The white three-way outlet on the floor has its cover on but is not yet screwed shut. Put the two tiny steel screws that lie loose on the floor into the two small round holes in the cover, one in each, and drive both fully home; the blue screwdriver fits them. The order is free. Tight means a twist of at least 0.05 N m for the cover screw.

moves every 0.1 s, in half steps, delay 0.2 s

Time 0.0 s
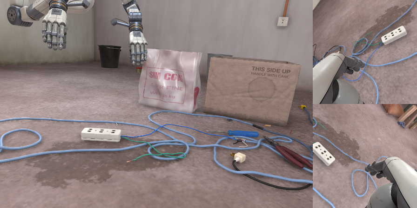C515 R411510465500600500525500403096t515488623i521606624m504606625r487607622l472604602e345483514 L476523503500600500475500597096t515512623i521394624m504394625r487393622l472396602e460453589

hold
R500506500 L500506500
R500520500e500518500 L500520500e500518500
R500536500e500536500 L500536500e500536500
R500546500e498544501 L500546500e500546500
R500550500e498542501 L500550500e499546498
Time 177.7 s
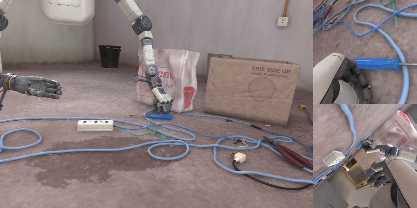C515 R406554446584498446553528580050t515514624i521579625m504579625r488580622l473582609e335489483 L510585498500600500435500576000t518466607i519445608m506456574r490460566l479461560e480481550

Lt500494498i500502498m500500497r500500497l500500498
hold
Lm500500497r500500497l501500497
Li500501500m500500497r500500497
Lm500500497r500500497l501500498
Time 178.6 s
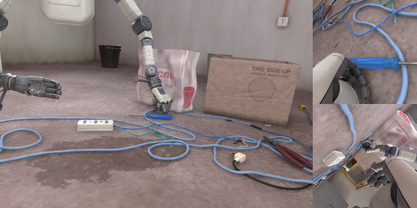C515 R406554446584498446553528580050t515514624i521579625m504579625r488580622l473582609e335489483 L510585498500600500435500576000t518462605i519448606m507456568r491460560l479461555e479481550

Li500502500
hold
Lr500498499l500499499
hold
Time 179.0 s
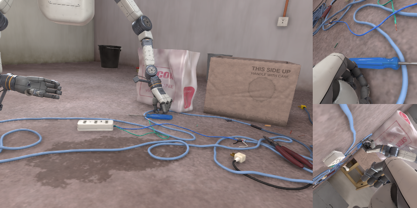C515 R406554446584498446553528580050t515514624i521579625m504579625r488580622l473582609e335489483 L510585498500600500435500576000t518462605i519448606m507456565r490460558l479460553e479481550

hold
L500496500
L498490501
L500484500t500497499i500502499
L500482500i500503499
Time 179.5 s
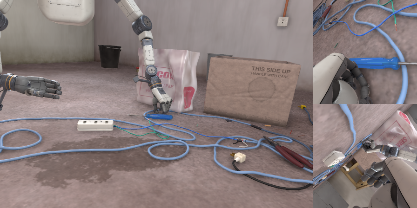C515 R406554446584498446553528580050t515514624i521579625m504579625r488580622l473582609e335489483 L509585498500600500436500576000t518462605i519448607m507456565r490458557l478459552e480481550

L502482499t500497500
L500482500
L500482500i501503498
L501484502t501497499i501504498
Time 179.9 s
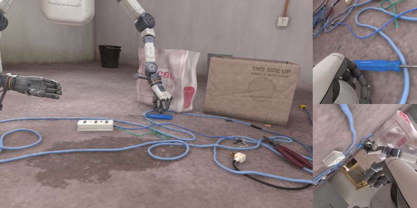C515 R406554446584498446553528580050t515514624i521579625m504579625r488580622l473582609e335489483 L509581498500600500436500576000t518462605i519449607m507456565r490458557l478459552e483477552

L501490502
hold
hold
hold
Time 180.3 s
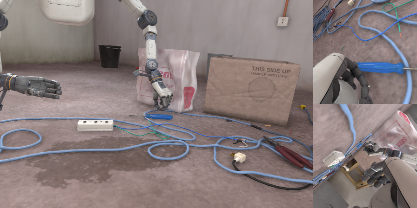C515 R406554446584498446553528580050t515514624i521579625m504579625r488580622l473582609e335489483 L510578498500600500436500576000t518461606i520449608m507456565r490458557l478459552e486474553

L474492487500478500500
L446486477500456500500
L430490481500446500500e485518490
L427498488500444500500
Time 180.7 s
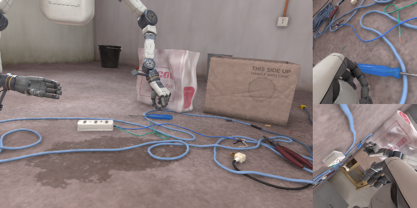C515 R406554446584498445553528580050t515514624i521579625m504579625r488580622l473582609e335489483 L506577496500600500428500569000t518462606i520449608m507456565r490458557l478459552e486474553

L426502490500442500500
L428506494501442502500
L429508496500442500500
L429506496502442499500
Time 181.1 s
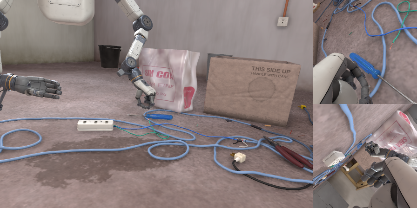C515 R406554446584498445553528580050t515514624i521579625m504579625r488580622l473582609e335489483 L490577493500600500406500533000t518462606i520449608m507456565r490458557l478459552e480480551

L429506496502442499500e435544465
L429508496500442500500e435536460
L429508496500444500500
L432508496500444500500
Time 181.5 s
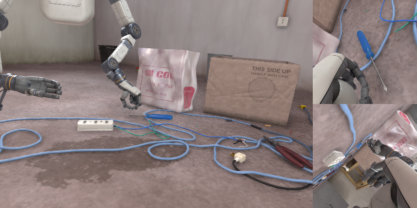C515 R406554446584498446553528580050t515514624i521579625m504579625r488580622l473582609e335489483 L475578492500600500401500490000t518462606i520449608m507456565r490458557l478459552e466491546

L436510496502448499500
L447514495502458499500
L467518498500474500500
L486522499500488500500
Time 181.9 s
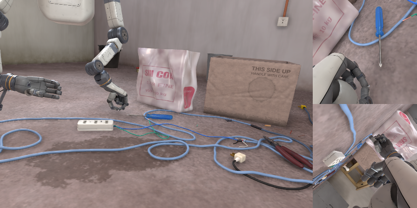C515 R406554446584498445553528580050t515514624i521579625m504579625r488580622l473582609e336489483 L460580492500600500413500451000t518462606i520449608m507456565r490458557l478459552e451496537

L497522499
L500518500
hold
hold
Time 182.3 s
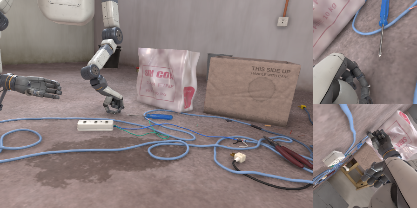C515 R406554446584498446553528580050t515514624i521579625m504579625r488580622l473582609e336489483 L457585492500600500417501444000t518461606i520449608m507456565r490458557l478459552e445497531

hold
Lt500498499
Lt500499500i500501499
Lt500501500i500499500
Lt500503500i500497500
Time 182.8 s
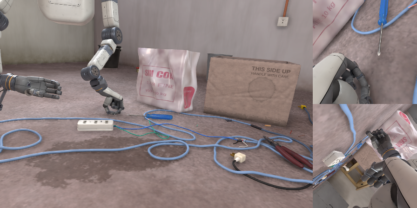C515 R406554446584498446553528580050t515514624i521579625m504579625r488580622l473582609e336489483 L457585491500600500417500444000t518462606i520449608m507456565r490458557l478459552e445497530

Lt500505500i500494500
Lt500507500i499487500m500501504r500501504l500501502
Lt500504500i498487500m500500506l501503503
Lm500501507l501502505
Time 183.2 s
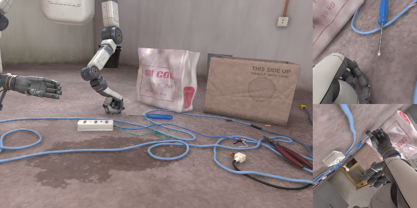C515 R406554446584498446553528580050t515514624i521579625m504579625r488580622l473582609e336489483 L457585492500600500417500444000t518464606i520447607m507456565r490458557l478459552e445497531

Li499499500m499500505r500500502
Li499500500m499500504r500501505l500500504
Lt500497499i500503500m500499501r500501503l500500502
Lt500496499i501503499m500500497r500500499l500499498
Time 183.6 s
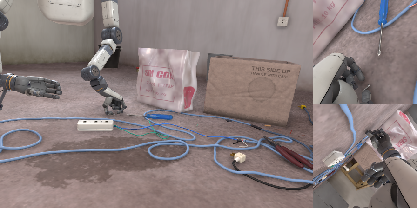C515 R406554446584498446553528580050t515514624i521579625m504579625r488580622l473582609e336489483 L457585492500600500417500444008t518468606i518434607m507457572r490459561l479461557e445497530

Lr500500497l501500497
Li500502499m500500497r500500497l501499497
Lm500500497r500500497l501499498
Lt499504501i499499501m500500504r500500504l500500504
